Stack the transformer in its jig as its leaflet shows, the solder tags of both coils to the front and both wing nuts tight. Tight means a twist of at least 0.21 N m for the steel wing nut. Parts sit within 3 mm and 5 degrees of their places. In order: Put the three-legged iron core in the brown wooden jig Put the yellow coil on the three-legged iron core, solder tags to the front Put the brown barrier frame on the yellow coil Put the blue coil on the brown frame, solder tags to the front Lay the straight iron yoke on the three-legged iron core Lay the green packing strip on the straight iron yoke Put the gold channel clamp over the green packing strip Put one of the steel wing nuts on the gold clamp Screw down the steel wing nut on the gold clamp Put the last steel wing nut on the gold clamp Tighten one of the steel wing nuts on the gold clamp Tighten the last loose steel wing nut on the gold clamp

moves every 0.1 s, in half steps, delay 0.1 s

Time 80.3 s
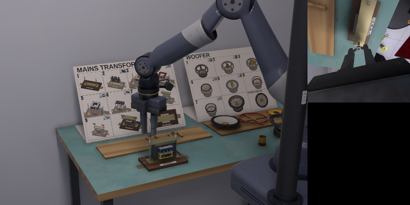C519 R494642578501600500581499441027e555531552

R507504504
R503504503499498501500
R503506500500476500500
R503506500500444500500
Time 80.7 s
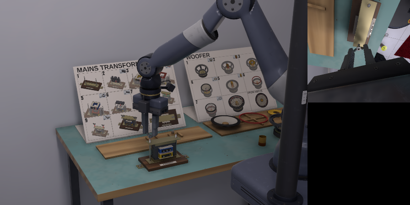C519 R495643579500600498581499442027e555531553

R501506499501426501500
R501504499501422501500
R503502500501422501500
R503504500501420501500
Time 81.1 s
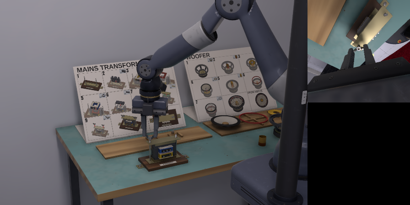C519 R495645579500600498599500487027e554531554

R503504500500422500500
R503506500500420500500
R503506500500422503500
R503508500500424503500
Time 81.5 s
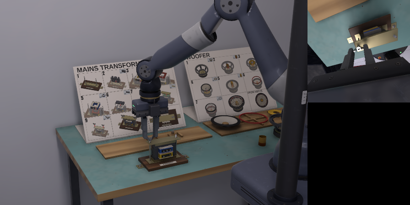C519 R495646579500600498589500545027e554532554

R503504500500478500500
R504502501500554497500
R503502500500596497500
R503500500500608497500
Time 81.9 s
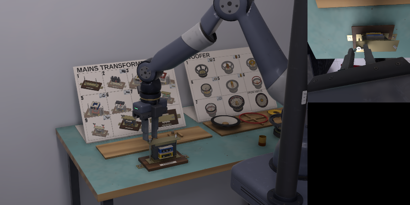C519 R495647579500600498583501556027e553532554

R503500500499612499500
R504502501499610499500
R504502501499610496500
R504502501499610496500
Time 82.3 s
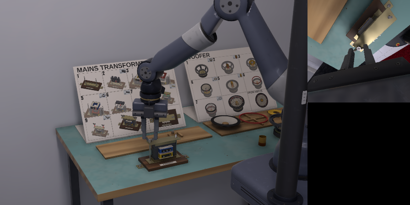C519 R495647579499600498597501478027e554532554

R504500501499608499500
R503500500499608499500
R503500500497610497500
R503500500497610497500
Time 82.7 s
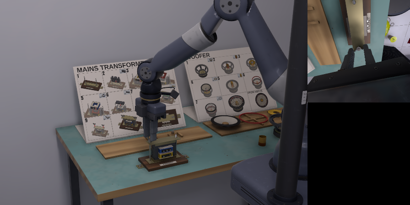C519 R495647579499600499550499413027e554532554

R504500501497610497500
R504500501497610497500
R504500501499608499500
R503500500499608499500
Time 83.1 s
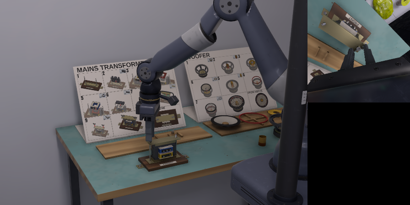C519 R495647579500600499470499404027e553532554

R503500500499578499500
R504500501497534500500
hold
R504500501500500500500
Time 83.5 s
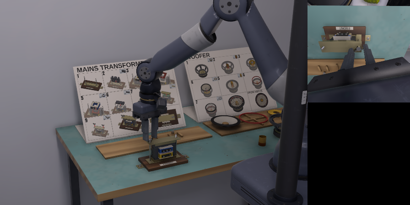C519 R495647579500600498424499435027e553532554

hold
R503498500500500500500
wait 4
R503498500500500500500
hold
hold
hold
R503498500500500500514
R503498500500500500510
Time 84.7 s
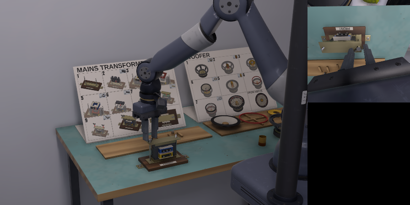C519 R495647579500600498424499435027e553532554

hold
hold
R500500500500480500500
R503500500501438501500
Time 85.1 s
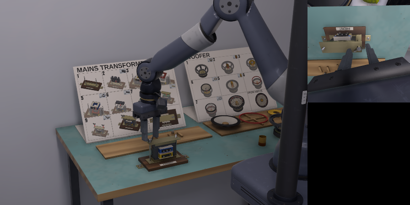C519 R495647579500600498424499435037e553532554

R503500500501406501500
R503498500501394501500
R503502503501410501500
R507506510500452500500
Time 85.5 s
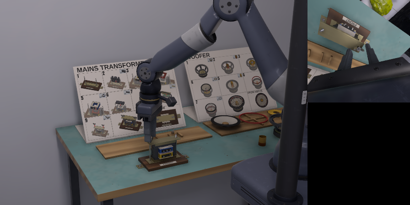C519 R495647579500600498475499403037e553532554

R502508513500486500500
R477504512
R465500516500496500500
R475500534500486500500
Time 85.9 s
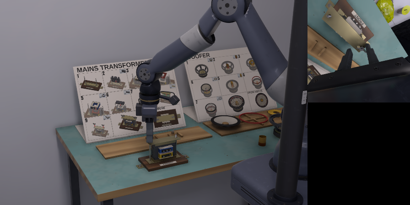C519 R494649581500600499496499400037e551534556

R498500542500480503500
R519498532500478503500
R533498515501476501500
R540498505501476499500
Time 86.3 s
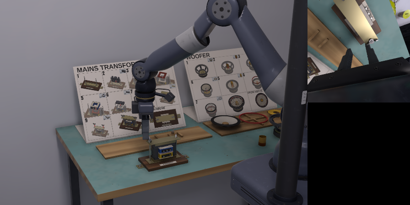C519 R492649588500600498510498401037e550536559

R538498495501476499500
R525498471500476500500
R508498455500476500500
R485498461500476500500
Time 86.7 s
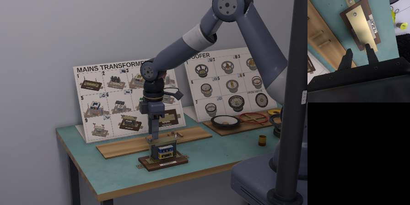C519 R498649587500600498528498404036e554533558

R466498475500476500500
R457498478499476501500
R459498488499476501500
R465500516500476500500
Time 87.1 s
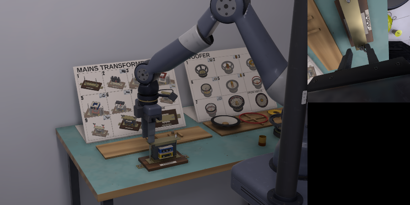C519 R492649580500600498545498411037e551534555

R476500536501476501500
R500500537500476503500
R521500529499476501500
R533498524500476500500
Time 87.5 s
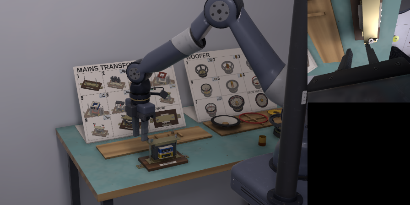C519 R487649585500600498561499421037e548538558

R535498515501476501500
R537498488501476501500
R531498466500476500500
R508498457501476499500
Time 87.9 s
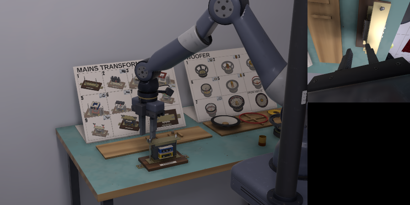C519 R494649587499600498574499433036e552535558

R484498459500476500500
R474498458500476500500
R470498468500476500500
R462498493500476500500
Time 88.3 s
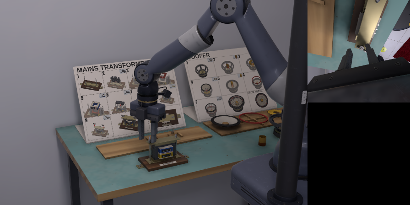C519 R492649578500600499585499448037e551534554

R462498516499476501500
R482500530499478501500
R505500535501478501500
R514500537501476501500
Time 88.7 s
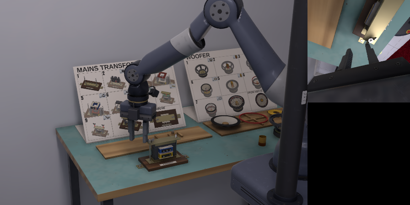C519 R486649580500600498593499464037e547538555

R522498532501476501500
R538498510500476500500
R542498485500476500500
R528498466500476500500
